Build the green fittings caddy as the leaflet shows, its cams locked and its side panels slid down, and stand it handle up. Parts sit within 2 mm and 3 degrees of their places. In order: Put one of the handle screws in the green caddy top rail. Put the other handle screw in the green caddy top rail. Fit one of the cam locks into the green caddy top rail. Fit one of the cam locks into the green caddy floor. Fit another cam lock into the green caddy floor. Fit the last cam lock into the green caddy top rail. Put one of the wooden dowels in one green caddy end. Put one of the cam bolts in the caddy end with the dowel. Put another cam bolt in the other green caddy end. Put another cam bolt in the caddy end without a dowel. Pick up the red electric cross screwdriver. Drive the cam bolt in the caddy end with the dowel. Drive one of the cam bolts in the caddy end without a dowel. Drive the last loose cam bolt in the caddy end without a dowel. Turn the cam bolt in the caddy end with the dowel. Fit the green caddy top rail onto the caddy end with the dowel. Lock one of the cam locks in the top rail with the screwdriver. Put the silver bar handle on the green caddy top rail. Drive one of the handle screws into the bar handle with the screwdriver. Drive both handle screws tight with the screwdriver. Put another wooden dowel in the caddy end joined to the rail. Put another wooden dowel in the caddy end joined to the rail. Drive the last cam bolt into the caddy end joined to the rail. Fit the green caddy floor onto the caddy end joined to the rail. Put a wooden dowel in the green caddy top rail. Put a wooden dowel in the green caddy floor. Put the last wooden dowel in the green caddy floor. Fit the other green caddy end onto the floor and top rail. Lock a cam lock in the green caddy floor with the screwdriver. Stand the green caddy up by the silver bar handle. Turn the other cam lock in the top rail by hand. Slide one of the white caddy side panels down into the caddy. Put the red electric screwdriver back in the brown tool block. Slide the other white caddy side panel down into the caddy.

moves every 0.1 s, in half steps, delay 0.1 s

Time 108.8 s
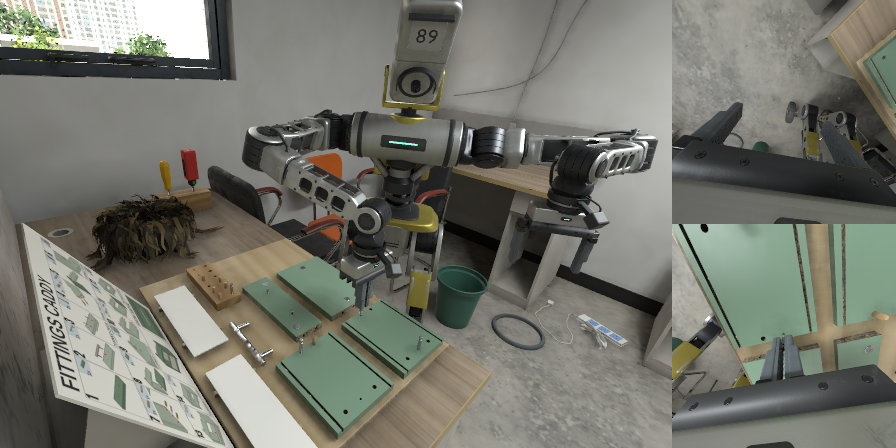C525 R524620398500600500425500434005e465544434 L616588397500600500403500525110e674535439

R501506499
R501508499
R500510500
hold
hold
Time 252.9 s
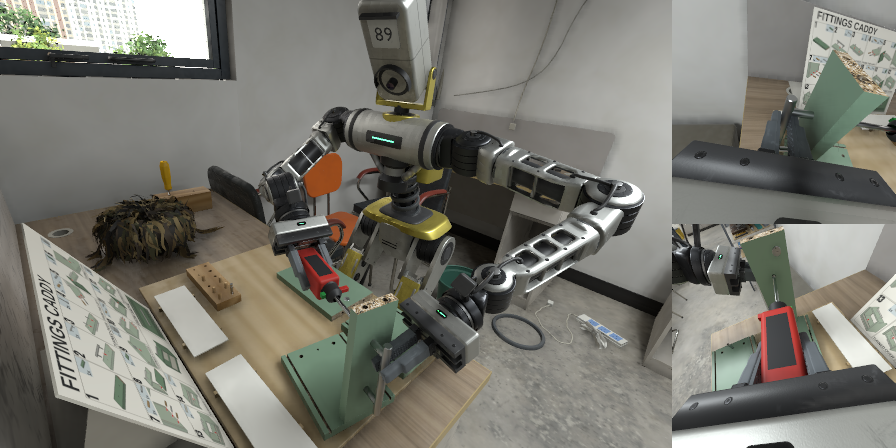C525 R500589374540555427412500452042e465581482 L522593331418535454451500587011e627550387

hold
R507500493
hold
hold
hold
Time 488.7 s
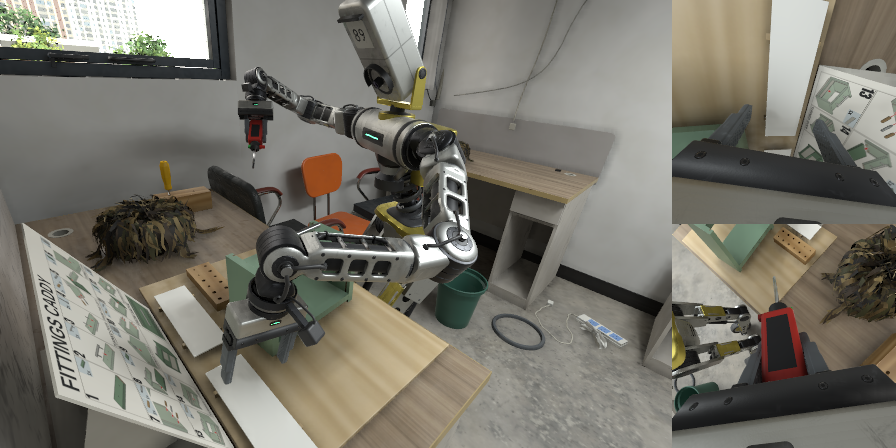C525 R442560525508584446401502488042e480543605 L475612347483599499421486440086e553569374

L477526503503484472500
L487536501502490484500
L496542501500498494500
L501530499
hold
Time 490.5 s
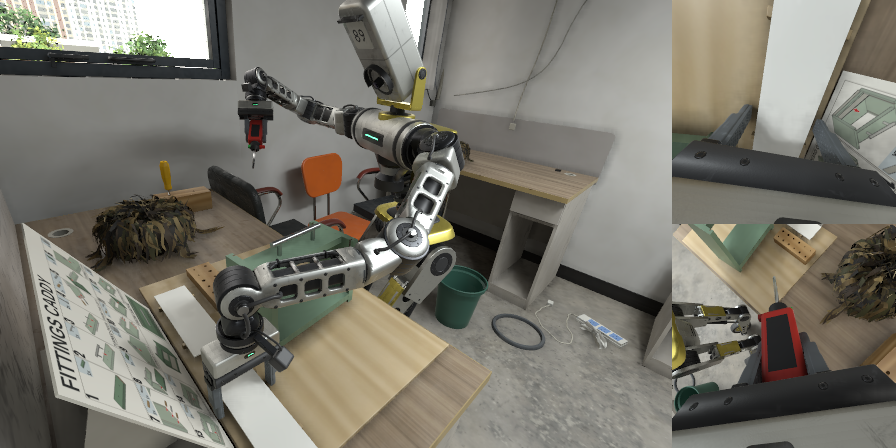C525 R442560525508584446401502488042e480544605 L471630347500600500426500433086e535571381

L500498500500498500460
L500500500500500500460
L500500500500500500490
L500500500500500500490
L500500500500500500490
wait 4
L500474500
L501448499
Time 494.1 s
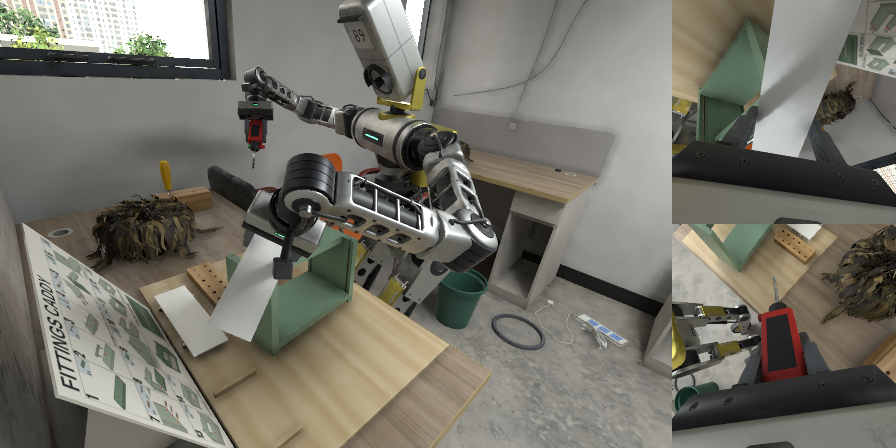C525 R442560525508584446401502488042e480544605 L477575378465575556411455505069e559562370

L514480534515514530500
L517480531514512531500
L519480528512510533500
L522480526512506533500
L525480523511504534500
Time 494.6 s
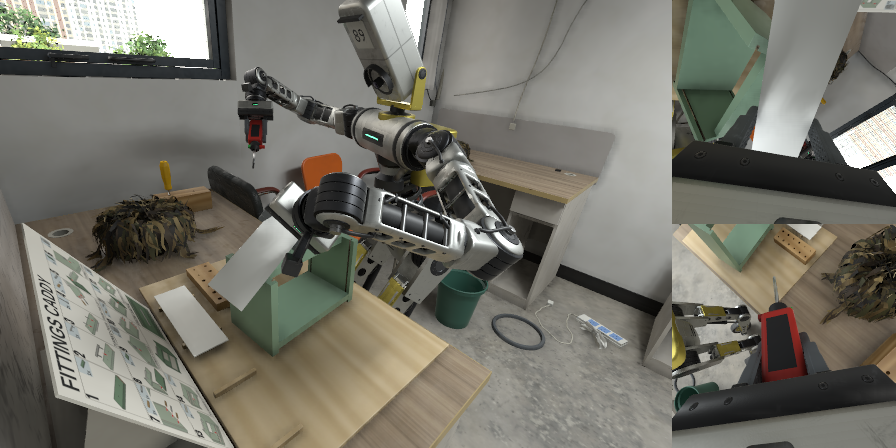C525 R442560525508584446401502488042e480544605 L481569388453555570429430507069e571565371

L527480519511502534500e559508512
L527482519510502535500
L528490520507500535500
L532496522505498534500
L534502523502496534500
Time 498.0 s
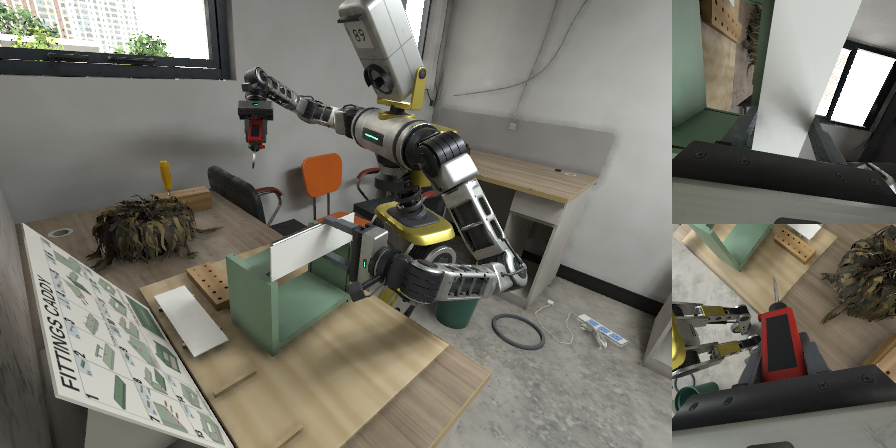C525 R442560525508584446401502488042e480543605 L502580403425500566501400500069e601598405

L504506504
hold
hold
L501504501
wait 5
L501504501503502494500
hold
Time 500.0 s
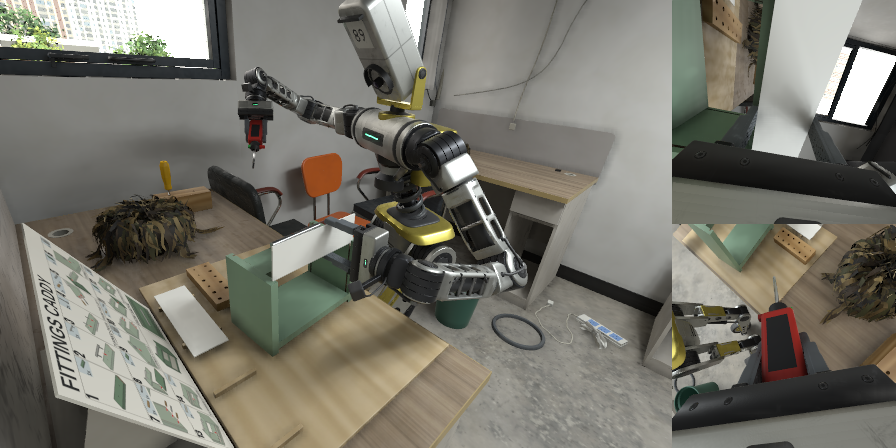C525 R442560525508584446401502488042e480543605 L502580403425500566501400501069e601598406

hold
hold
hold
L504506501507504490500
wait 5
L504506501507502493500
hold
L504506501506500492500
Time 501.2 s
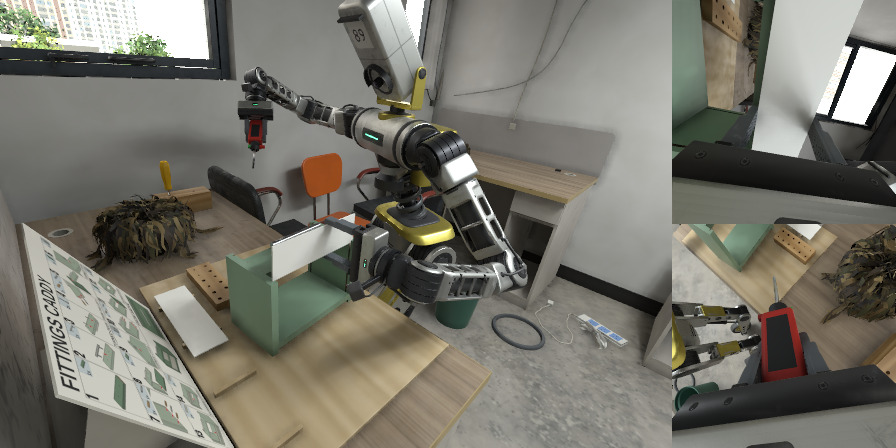C525 R442560525508584446401502488042e480543605 L502580403426500567501400501069e601598406

hold
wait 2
L506506500
L506506500506498492500
hold
hold
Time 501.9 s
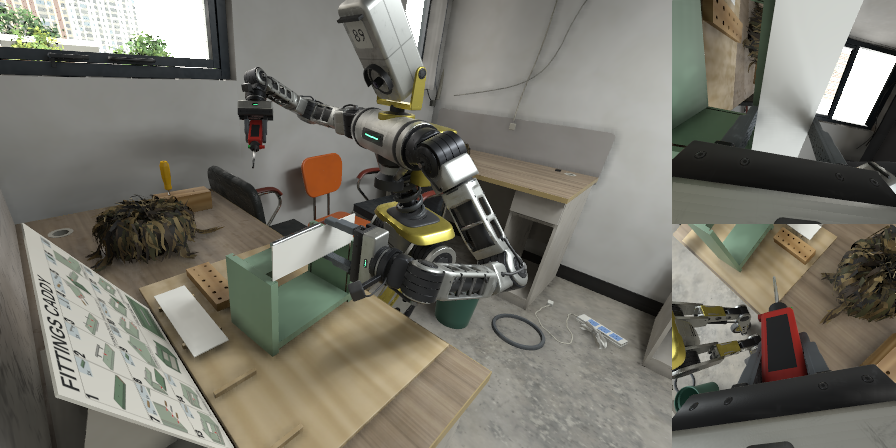C525 R442560525508584446401502488042e480543605 L502580403425500566500400501069e601598406

hold
L506506500507500493500
hold
L504506501506500492500
L504506501
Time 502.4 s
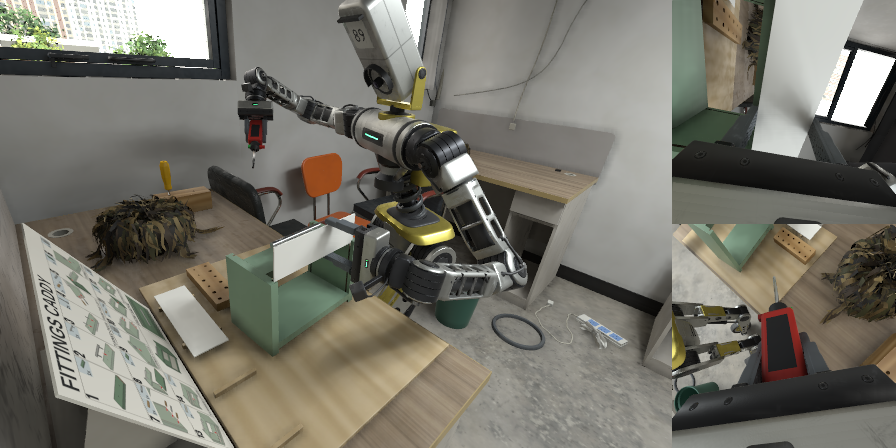C525 R442560525508584446401502488042e480543605 L502580403424500565501400501069e602599407

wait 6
L504506501507502493500
hold
L503506503506504492500
hold
hold
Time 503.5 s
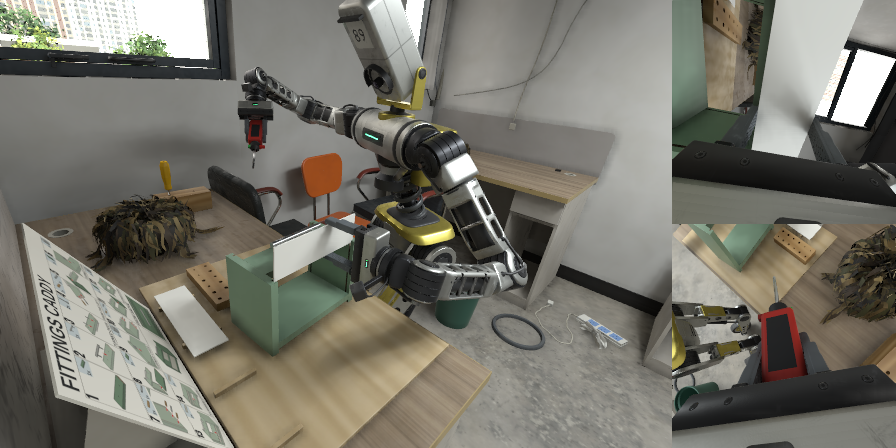C525 R442560525508584446401502488042e480543605 L502580403424500565500400501069e602598406

hold
L503506503507504493500
hold
L503506503506504492500
L501506504506504492500
hold
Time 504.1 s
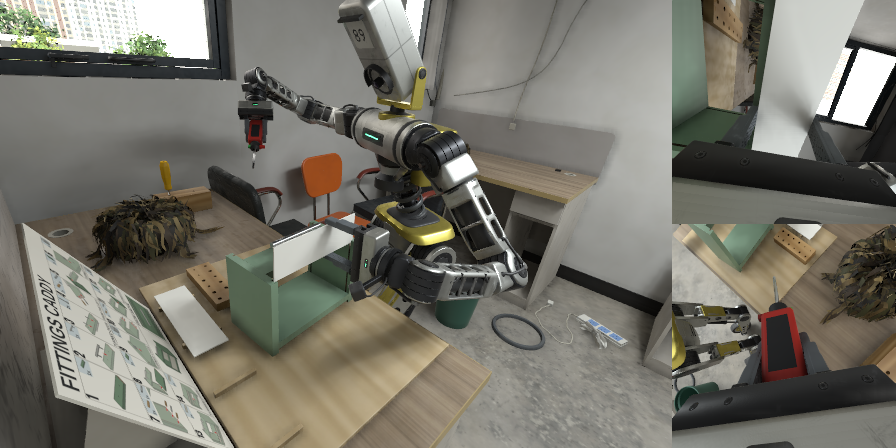C525 R442560525508584446401502488042e480543605 L502580403425501566500400501069e601598406

L501506504507504493500
hold
hold
L501506504506504492500
L501506504506506492500
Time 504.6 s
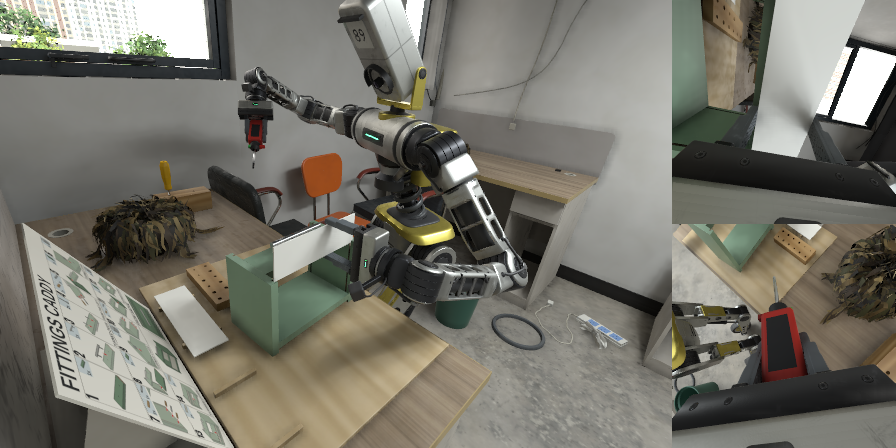C525 R442560525508584446401502488042e480543605 L502580403425500567500400501069e601598406

hold
L501506504
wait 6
L501506504506500494500
hold
L503506503
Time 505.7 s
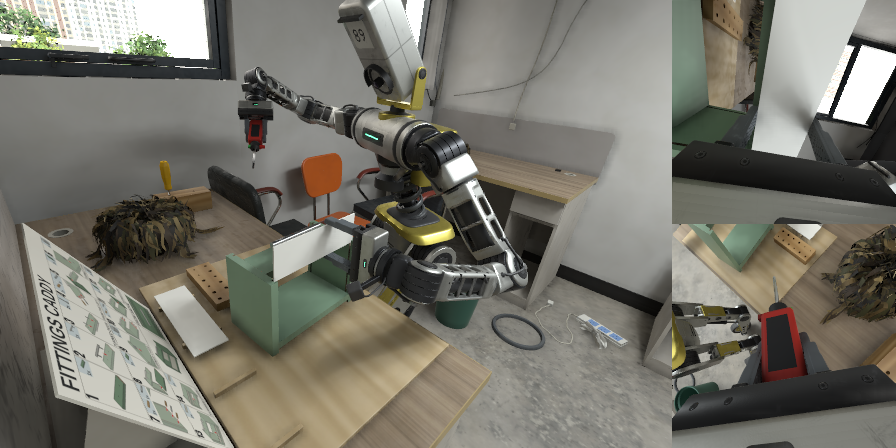C525 R442560525508584446401502488042e480543605 L502580403426501568500400501069e601598405

hold
L503506503507500493500
hold
L503506503506498492500
hold
L504506501
hold
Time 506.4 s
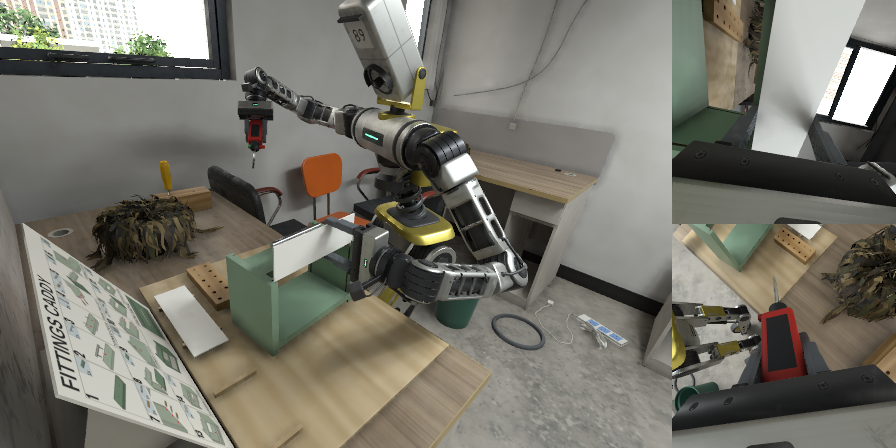C525 R442560525508584446401502488042e480543605 L502580403425501567500400501069e601598406

hold
L504506501506498494500
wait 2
L504506501
L506506500504500493500
L506506500504498493500
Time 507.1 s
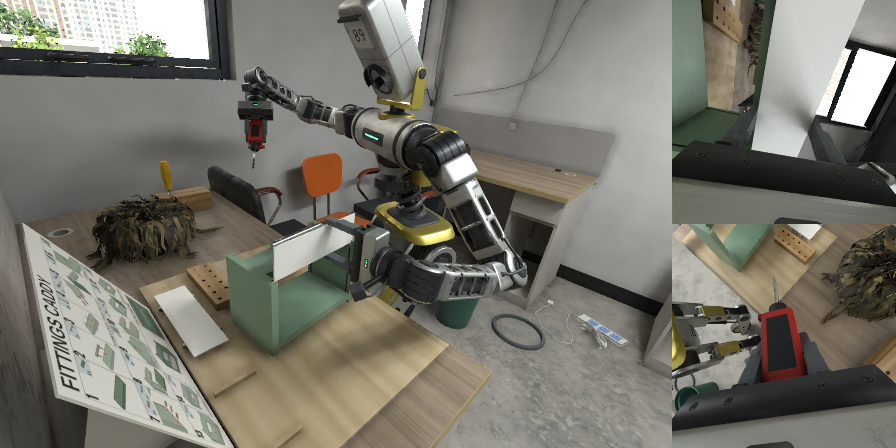C525 R442560525508584446401502488042e480543605 L502580403425500566500400501069e602599406

hold
hold
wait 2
L504506501504498493500
hold
hold
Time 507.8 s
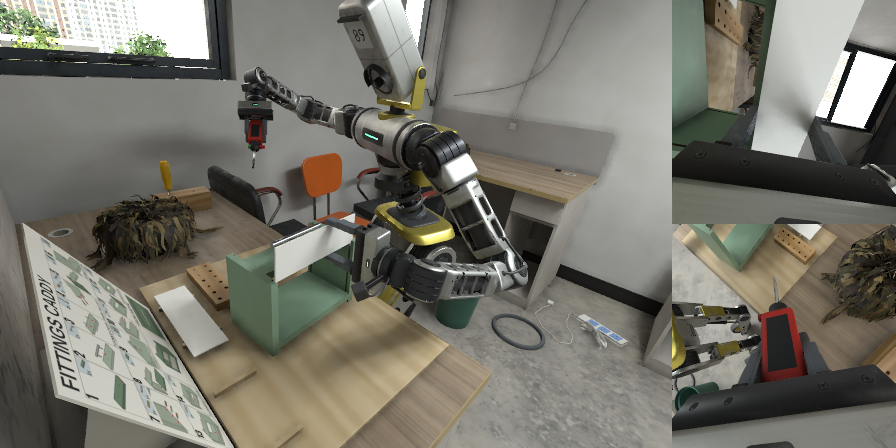C525 R442560525508584446401502488042e480543605 L503580403423501564500400501069e602599407

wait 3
L504506501506502494500
hold
hold
L503506503504504493500
hold
hold
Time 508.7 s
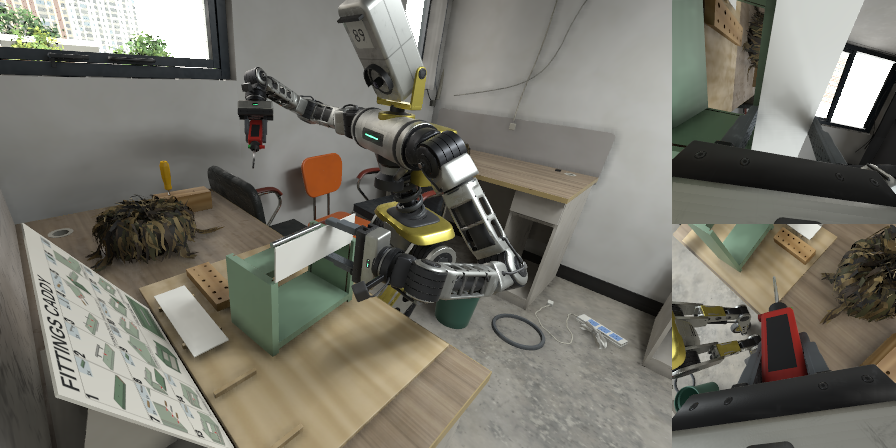C525 R442560525508584446401502488042e480543605 L503580403423500564500400501069e602599407

hold
L503506503504504493500
hold
L503506503506504494500
L501506504506504494500
hold
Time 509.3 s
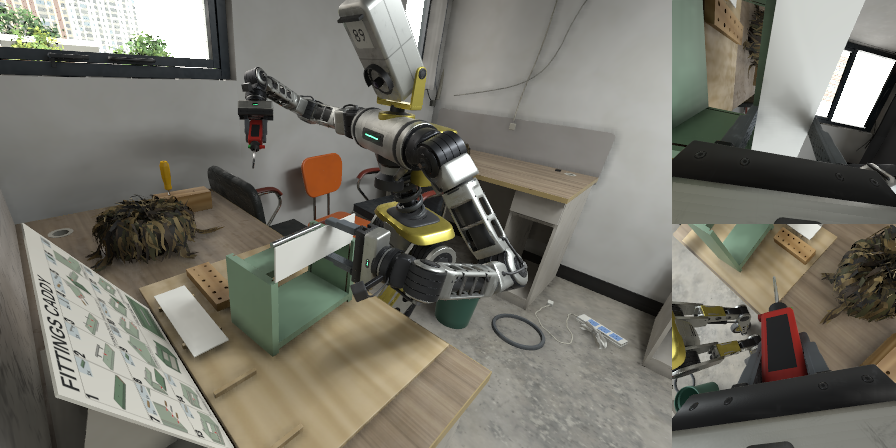C525 R442560525508584446401502488042e480543605 L503580403424500565500400501069e602598407

L501506504504504493500
hold
hold
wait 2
L500498503
L500490503
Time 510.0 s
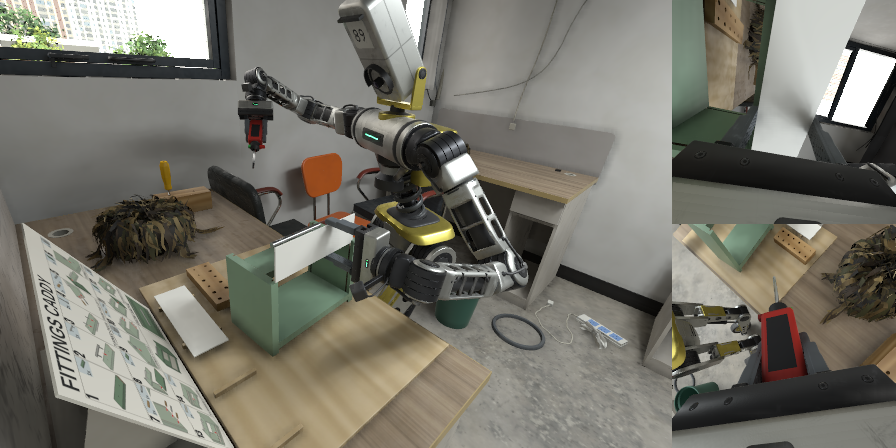C525 R442560525508584446401502488042e480543605 L502580403425501566500400501069e602598406

L500484500
L500482500
L499480499
L499482499
hold
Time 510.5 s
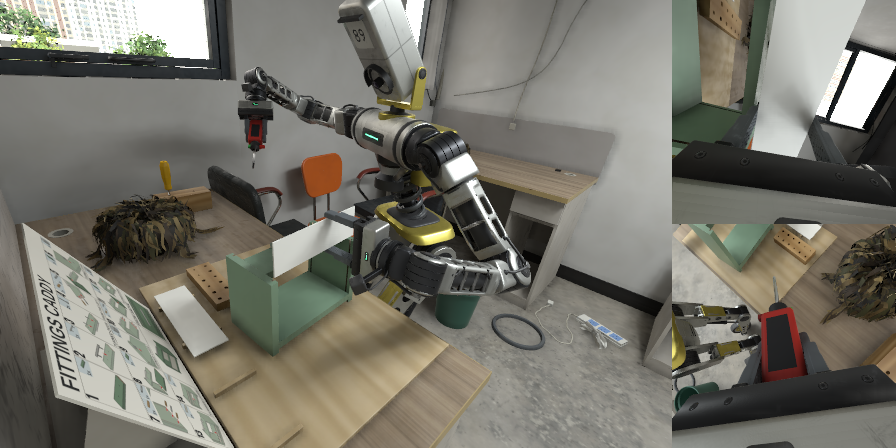C525 R442560525508584446401502488042e480543605 L502576403425501566497400499069e601597404

hold
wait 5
L499504499501502501500
L497508500500504503500
L497512500500504503500
L499514501
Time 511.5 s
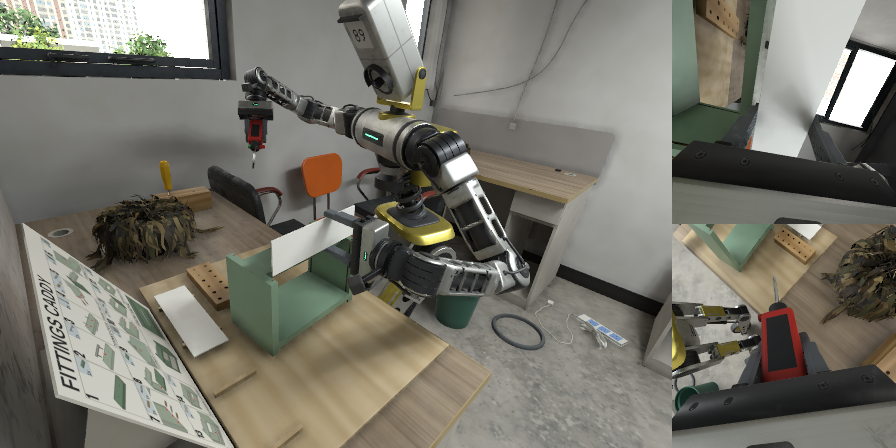C525 R442560525508584446401502488042e480543605 L502576403426500567498400498069e600597403

hold
hold
hold
L501502499
L501504499
L500506500
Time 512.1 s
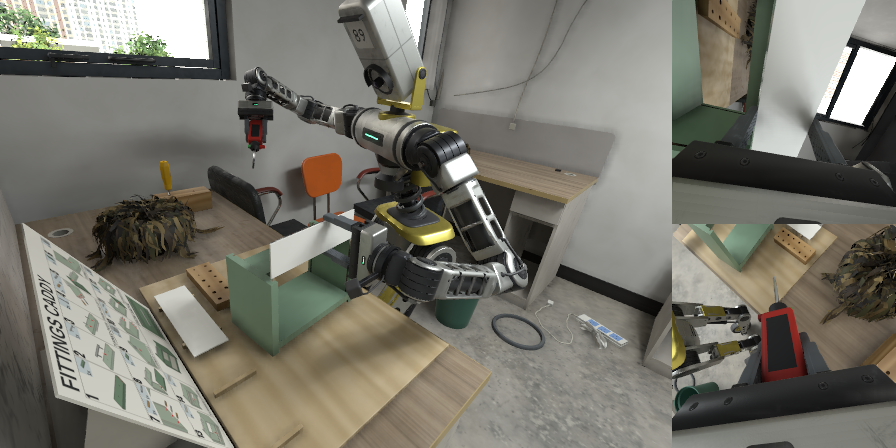C525 R442560525508584446401502488042e480543605 L502578403427500568499400499069e600598404

L500506500
L500506500
L501506501
L501506501499502499500
L501506501
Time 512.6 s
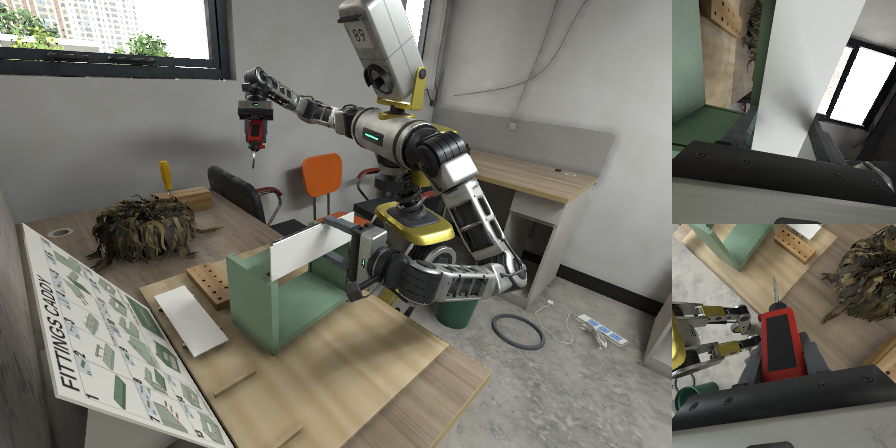C525 R442560525508584446401502488042e480543605 L502579403427500568499400499069e600598404

L503508500
hold
L504506501
L499502499503500497500
hold
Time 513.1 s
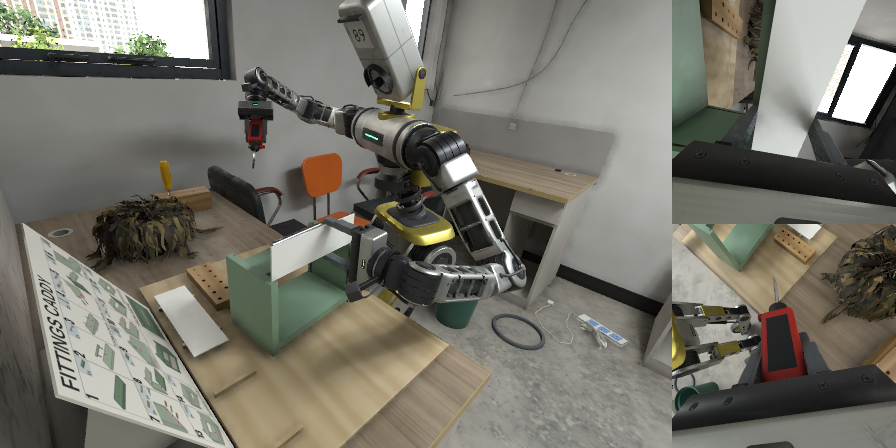C525 R442560525508584446401502488042e480543605 L502580403427500568500400501069e600598405

hold
L501502499
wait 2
L500504500
L501504501
L501504501503502494500
L501504501
L503504503504502496500
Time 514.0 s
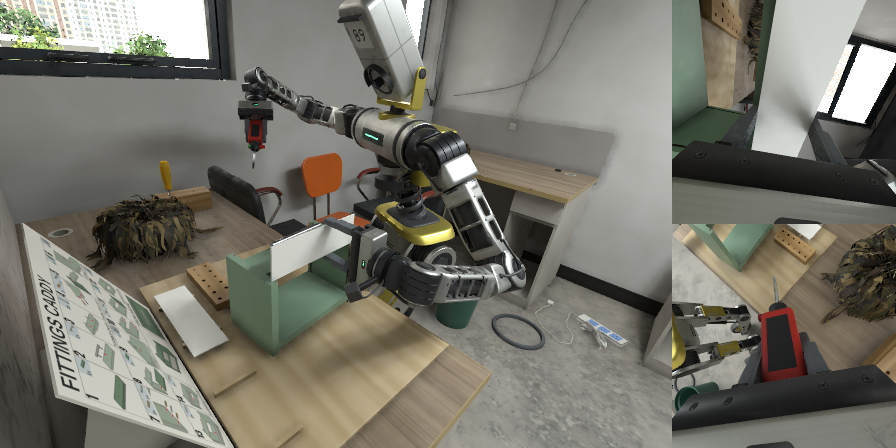C525 R442560525508584446401502488042e480543605 L502580403427500568500400501069e600598404

L503506503
hold
L501504501
hold
hold
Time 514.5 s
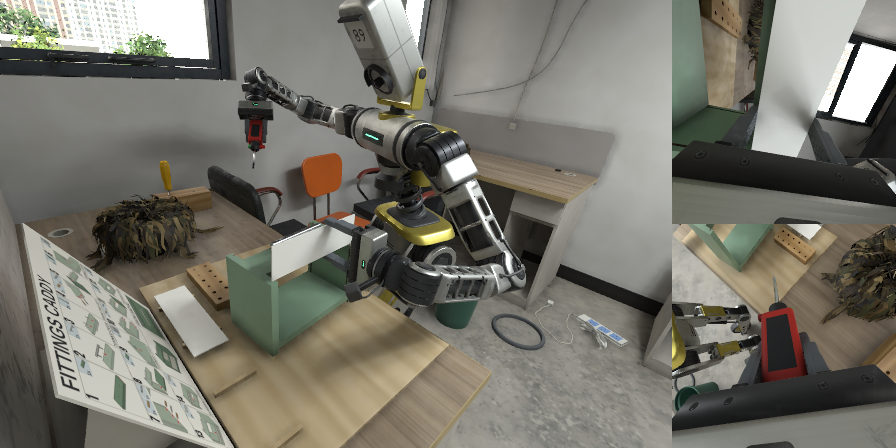C525 R442560525508584446401502488042e480543605 L502580403427500569501400501069e600599405

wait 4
L501500501500500500500
L503500500
hold
hold
L503500500500498500500
hold
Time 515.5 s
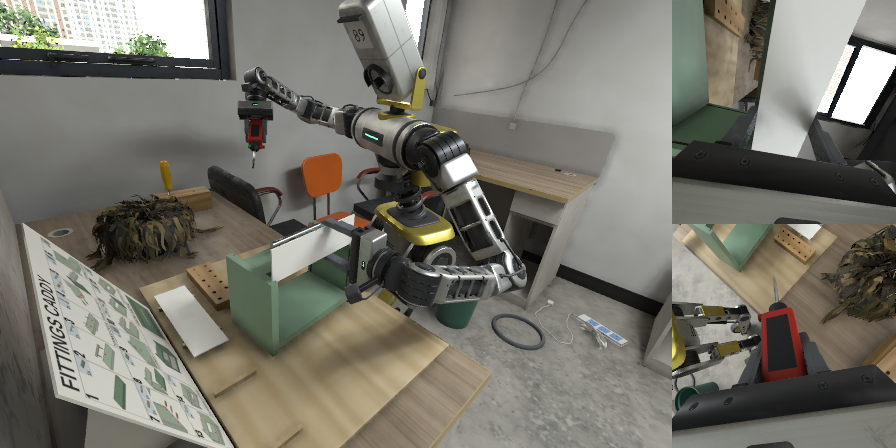C525 R442560525508584446401502488042e480543605 L502581403427500569499400499069e600598405

hold
hold
L503500500500498500500
hold
hold
L504500499499498499500
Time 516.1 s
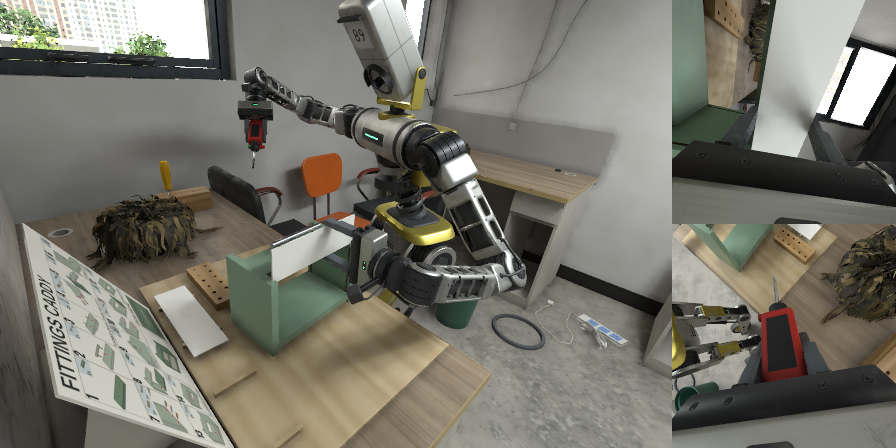C525 R442560525508584446401502488042e480543605 L502581403426500568499400499069e601599405

hold
hold
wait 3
L501504499501500499500
L501510499503500497500
L501518499
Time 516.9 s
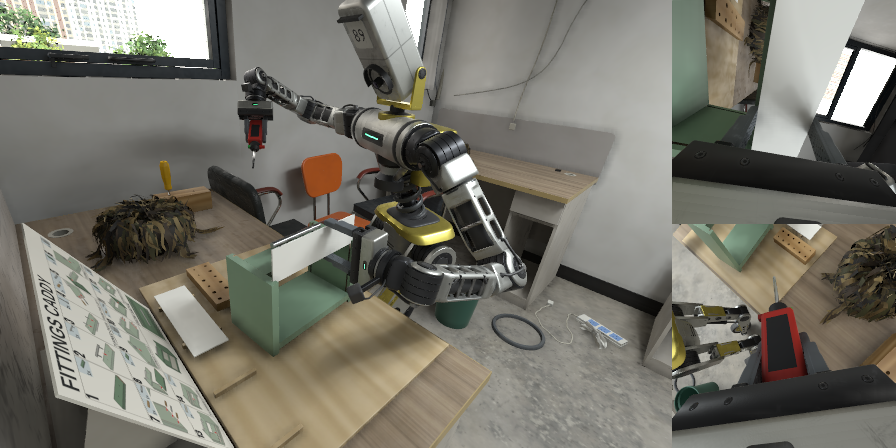C525 R442560525508584446401502488042e480543605 L502581403426500567498400499069e601599406

L500522500500500497500
L500526500
L501530499
L503534500
L503538500
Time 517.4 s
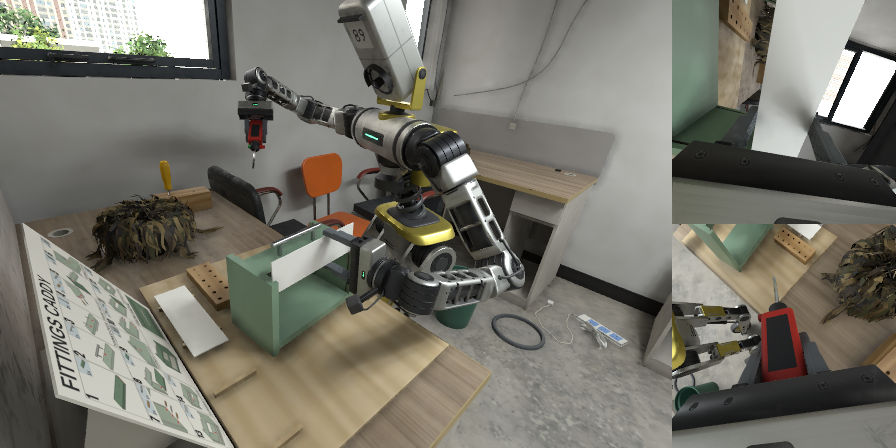C525 R442560525508584446401502488042e480543605 L502587403426501567497400498069e601600407

L503546500
L503552500
L504558501
L504558501
L504558501
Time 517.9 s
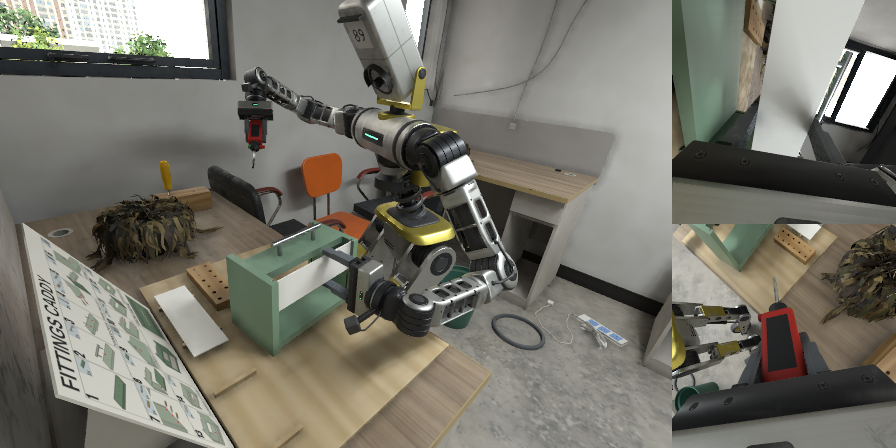C525 R442560525508584446401502488042e480543605 L502599403426500567498400498069e599603411

L506556503
L506546503
L506532503
L506518503
hold
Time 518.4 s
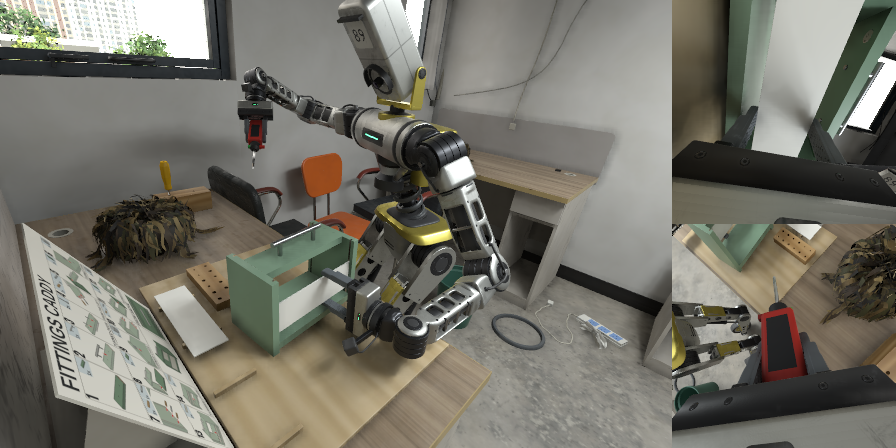C525 R442560525508584446401502488042e480543605 L502611403425500567498400498069e597605414

L506506503
hold
L506504503501502496510
L506500503501502496509
L506498503
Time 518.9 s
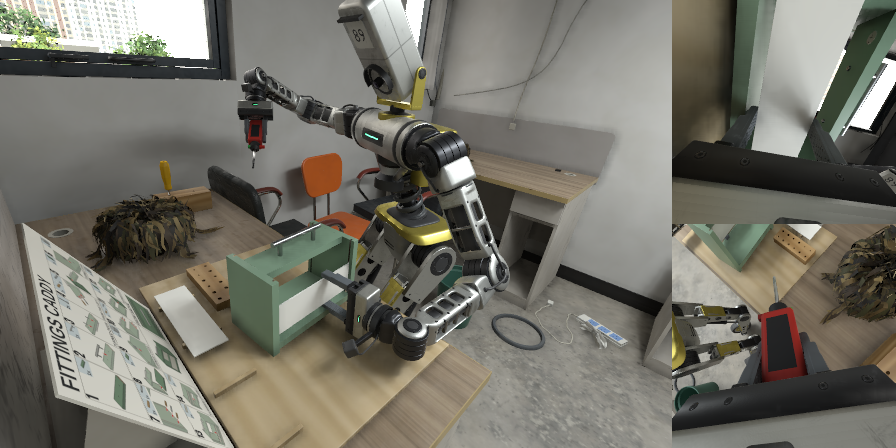C525 R442560525508584446401502488042e480543605 L502612403425500567498400498069e597605414

L503500500
hold
L506500497
L509500494500500500500
L510500490
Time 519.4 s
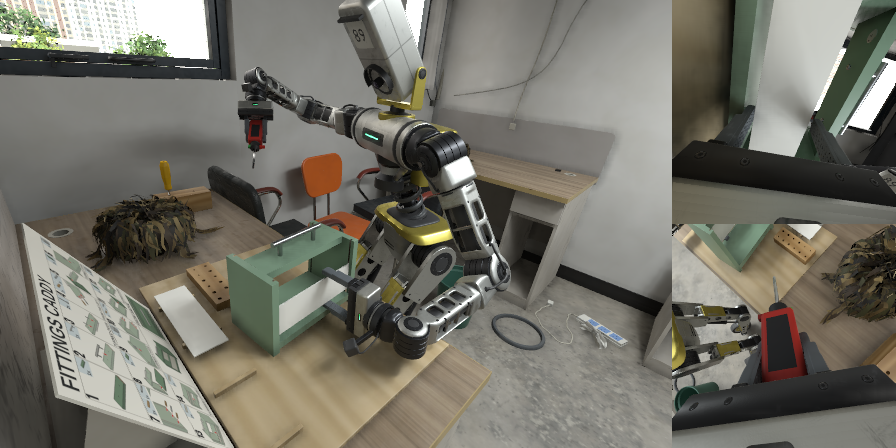C525 R442560525508584446401502488042e480543605 L503611403426501567497400497078e598605414

L513500487
L521498479
L531494472
L534492469
L530494473
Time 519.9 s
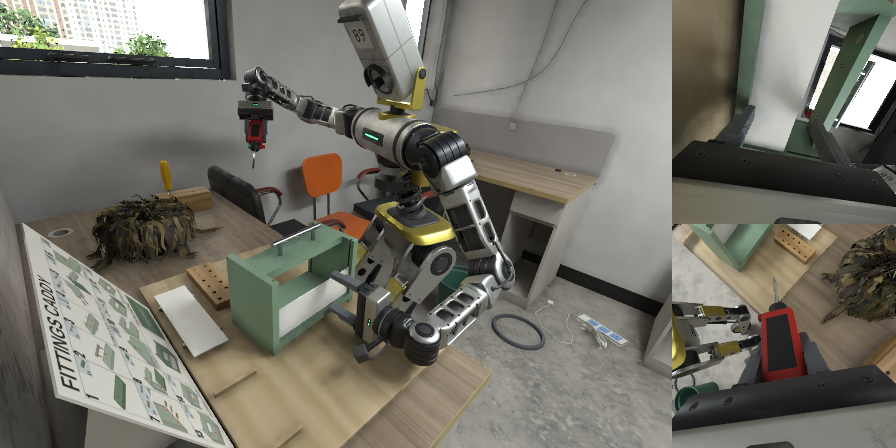C525 R442560525508584446401502488042e480543605 L508611399426501567497400498078e600603413

L517496483
hold
hold
hold
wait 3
L510482490
